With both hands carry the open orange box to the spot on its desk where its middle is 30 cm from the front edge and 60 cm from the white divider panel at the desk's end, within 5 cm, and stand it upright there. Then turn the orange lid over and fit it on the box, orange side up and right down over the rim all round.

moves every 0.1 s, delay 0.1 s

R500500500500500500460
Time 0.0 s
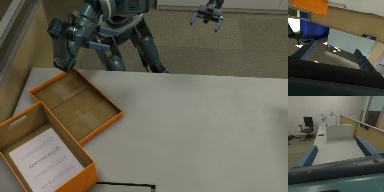C551 R475685465597507479481478404110e410750505 L572727540458507409591501458110e599737663

R496503500501501501460 L501499501
R490509500502503502460 L503498503
R480518500504505504460 L505497506
R471526500506507506460 L508496509
R463532501507508508461 L510494511
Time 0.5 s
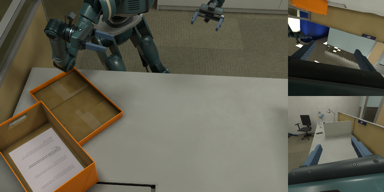C551 R467691465595513473475482405074e409754509 L574726542458507409591501458110e598736666

R458537501508510509500 L512493513
R455540501509511509500 L514492516
R453541501510511510500e485512527 L516491518
R453541501510511510500e473506535 L516490518
R453541501510511510500e466501543 L514490517
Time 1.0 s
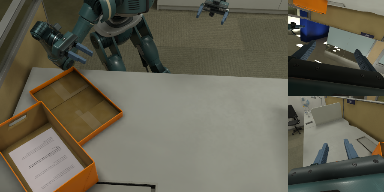C551 R444711466585533459460492409044e402761523 L582722550458507409591501458110e596732673

R453541502509511510500e469499543 L513491515
R453539502509511510500e475497540 L512493513e495499508
R453540502509511510500e476494540 L511495511e495505505
R453540502509511510500e480493537 L508495509e496505504
R452540503509511510500e487496530 L506496507e496504503
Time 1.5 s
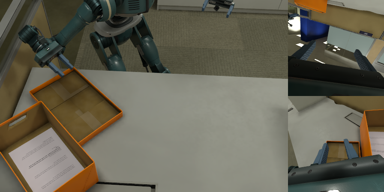C551 R420733467569554451443498418044e388759544 L587718557458507409591501458110e594731678

R453539503510511510500e491496525 L505497505e497504501
R454541502510510510500e488490527 L504499503e498504500
R455542502510510510500e488488525
R458545500510509511500
R463546498511507511500
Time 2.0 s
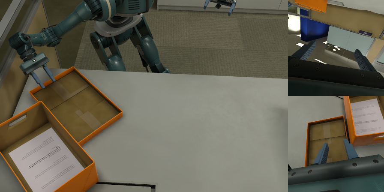C551 R396754468549573452429500429044e383755557 L589717558458507409591501458110e593733678

R471545497510505511500
R481540496509503510500
R489532495508501508500
R493523495506500505500
R496513497503500503500
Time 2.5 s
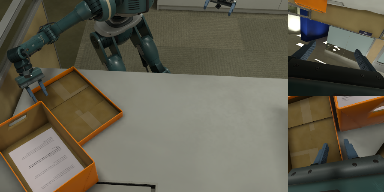C551 R387773466535586462426500432044e381752556 L589717558458507409591501458110e593733678

hold
hold
hold
hold
R502506498
R504513496
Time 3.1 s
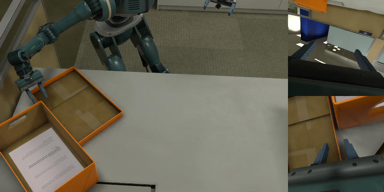C551 R386775465534587463426500432044e382752556 L589717558458507409591501458110e593733678

R506522494
R507527492
R508528492
R507526492500500500488
R506521494
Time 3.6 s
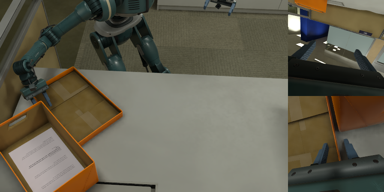C551 R390788461534587463426500433042e384756555 L589717558458507409591501458110e593733678

R504514496
R502507498
hold
hold
R500500500500499500486
hold
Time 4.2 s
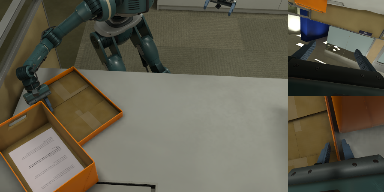C551 R391792460534587463426500432032e385757554 L589717558458507409591501458110e593733678

R500500500500500500500
hold
hold
R500500500500500500482
hold
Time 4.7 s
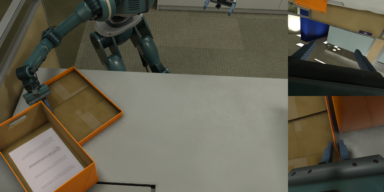C551 R391792460534587463427500432014e385757554 L589717558458507409591501458110e593733678

hold
hold
R500499500
R501494501e501502500
R502488503
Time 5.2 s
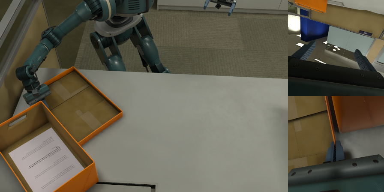C551 R391791460534587463427500432003e385757554 L589717558458507409591501458110e593733678

R504483504
R505479504
R504481503
R503486503
R502493502
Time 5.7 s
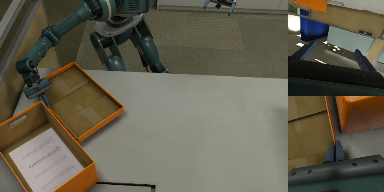C551 R393783462533587463427499432003e384755555 L589717558458507409591501458110e593733678

hold
R500499500
hold
R501499500500500499500
R508498501
R517497502
R530496504501501499500
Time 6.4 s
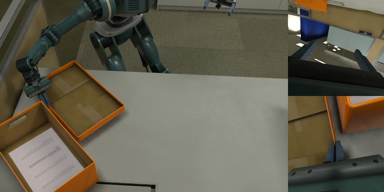C551 R395782463534587463427500432003e384756555 L589717558458507409591501458110e593733678

R541494506
R550493508500501499500
R555492509500501499500e508509499
R557491509500501498500e508509494
R557491508
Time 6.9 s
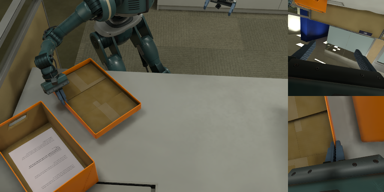C551 R419779466533587462425500434003e387759555 L589717558458507409591501458110e593733678

R557492509500501499500
R558492509500501499500
R558492509501501498500
R558492509501501498500
R557493510
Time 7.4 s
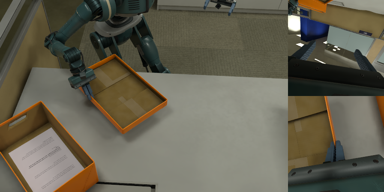C551 R449775471532586462423500436003e390760544 L589717558458507409591501458110e593733678

R558494511500501499500
R559494511500502498500e522499457
R559494511501502498500e529500454
R558495511501502498500e537503456
R558496512501502498500e542501458
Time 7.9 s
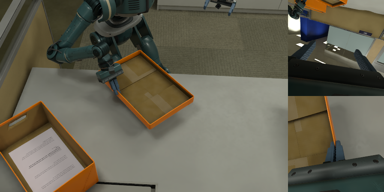C551 R479772476531586460421500439003e402759521 L589717558458507409591501458110e593733678

R559497513501503498500e546497459
R558498513501503498500e549493462
R558499514501503498500e554494468
R558500515501503499500e557494473
R558501517500504499500e559492478
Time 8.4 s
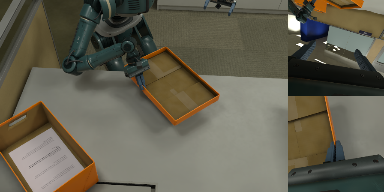C551 R508771483528586458417501445003e429757502 L589717558458507409591501458110e593733678

R557502517500504499500e558489482
R557504518501504498500e557486487
R556506519501505498500e557483491
R556508520501506499500e557480495
R555509521501506499500e557478500
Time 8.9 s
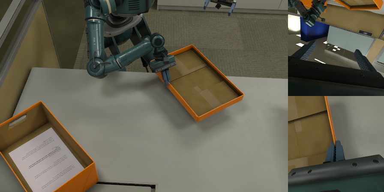C551 R537774491524586455412501453003e459750495 L589717558458507409591501458110e593733678

R555509521501506499500e556476504
R555510522501506498500e557474509
R555510522501506498500e556473515
R553511521501506499500e554478523
R548513519501506499500
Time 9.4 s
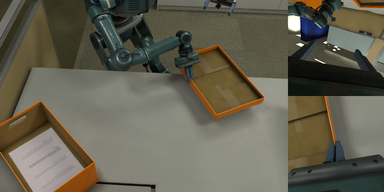C551 R565779501519586453406501465003e488737501 L589717558458507409591501458110e593733678

R540517516501505499500
R524522510
R510524505
R502522501
R501516501500500499500
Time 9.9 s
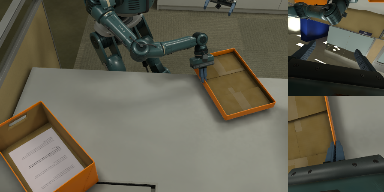C551 R578789506516586452405501470003e498739511 L589717558458507409591501458110e593733678

R500508501
hold
R500500500
hold
R500500500500500500540
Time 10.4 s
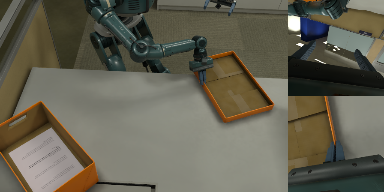C551 R578792506516586452405502470003e498740511 L589717558458507409591501458110e593733678

R500499500500500500540 L499500500500500498500
R500498500500500500538 L498501499499500495500
R500493501 L496502497499501491500
R500484502 L495502496499501488500
R499472503 L494502496499501485500
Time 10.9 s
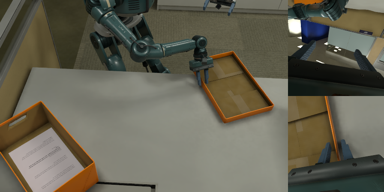C551 R578790506516586452405501470038e498739511 L588718557458510410590492458110e594732677

R497463504e502475489 L492503496498501483500
R492454502e499471485 L492503495498502482500
R486452499500499500500e493475483 L492503495498502482500
R474457492500498500500e481476475 L492503494499502482500
R464468484500497500500e471476469 L492504495499503483500
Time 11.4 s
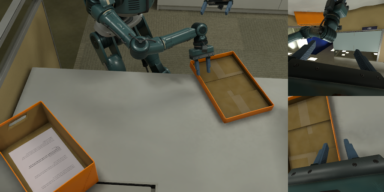C551 R574769507517586452405502469044e495726502 L584719555460519410582464456110e595730675

R456480477500497501500e460484467 L493503495499503483500
R453488475500497501500 L492503495499503483500
R451491474500497501500 L492503495498503482500
R451492474500497500500 L492504495498504482500
R452492473500497500500 L492504495499504482500
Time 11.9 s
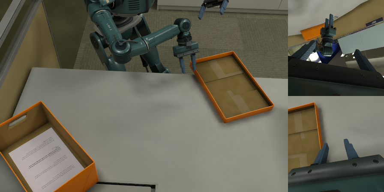C551 R550759496520586453407501464044e470722488 L580721552463528412564439454110e598731671

R452492473500496501500 L492503495500504483500
R452492474500496501500 L493503495499504483500
R451491474500497501500 L493503495499505483500
R451491474500497501500 L492503495499505483500
R452491474500496501500 L492503495500505483500
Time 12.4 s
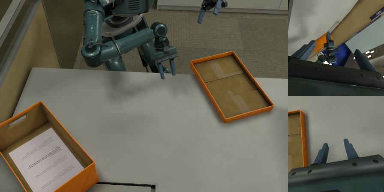C551 R525755483522586454409501458044e440719484 L576723550466538414538421451110e600732665

R452491474500496500500 L492503495500506483500
R452491474500497500500 L493503495500506483500
R452491474500497501500 L493504495500506483500
R452492474500496501500 L492503495500506483500
R451493474499496501500 L492503495500507483500
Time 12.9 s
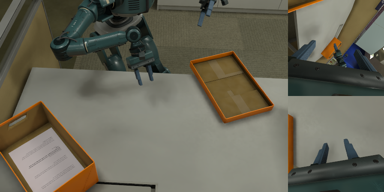C551 R500750470525586456412501452044e409714492 L572725547471547417506414449110e603733658

R451493474499497501500 L492503496500507483460
R452493475500497501500 L493503496500507484460
R452494475500496500500 L493503495500507484460
R450495474500496500500 L493503495501507484460
R451496474500497501500 L492503495501508484460
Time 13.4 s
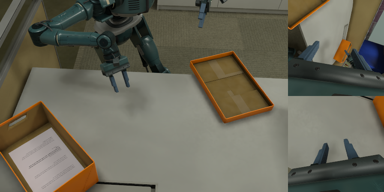C551 R474747457528586458416501446044e388707509 L568726545476555420474417451083e605733649

R451497475500497501500 L493503495501508484466
R451499475500496501500 L493503495501508484500
R450500475500496500500e486498520 L493503496501508484500
R450502475500496500500e490499516 L492503496502509484500
R451503475500496500500e492500513 L492503495502509485500
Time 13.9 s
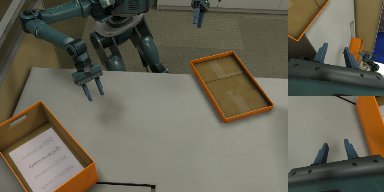C551 R448746444530586460420501441044e379704521 L564728543481562424444430456044e606731640

R451506476500496501500 L493503495502509485500
R453506477500496501500 L493503495502509485500
R455506478500497501500 L493502496502508486500
R460505481500497501500 L494502497501507489500
R467504484 L496502497501506491500
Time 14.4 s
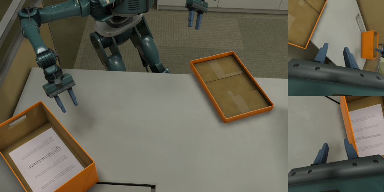C551 R423748432533587462423500436044e378704523 L560729540487569429422449465044e607728631

R477503489499498501500 L497502498501504493500
R484502492 L498501498501503495500
R492501496500499500500
L500500500
hold
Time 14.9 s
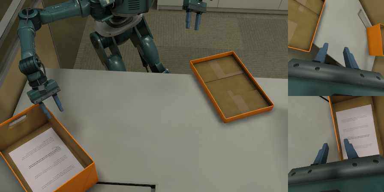C551 R414750428533587463425500433044e379705521 L559730539490571430415457469044e607727629

hold
R501506499
R502513497
R504521495
R504527494
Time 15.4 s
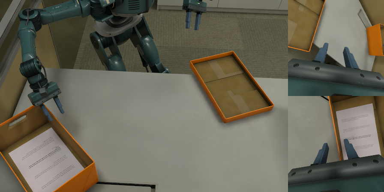C551 R414754427533587463425500433044e380705520 L559730539489571430415457469044e607727629

R505528494
R505526495500501500488
R503520496
R502515497
hold
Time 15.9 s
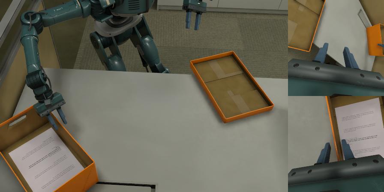C551 R416766424533587462425500434032e382706517 L559730539489571430415457469044e607727629

hold
R500500500
R500500500500500500486
hold
hold
hold
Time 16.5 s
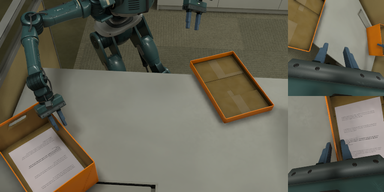C551 R416767424533587462425500434019e382706517 L559730539489571430415457469044e607727629

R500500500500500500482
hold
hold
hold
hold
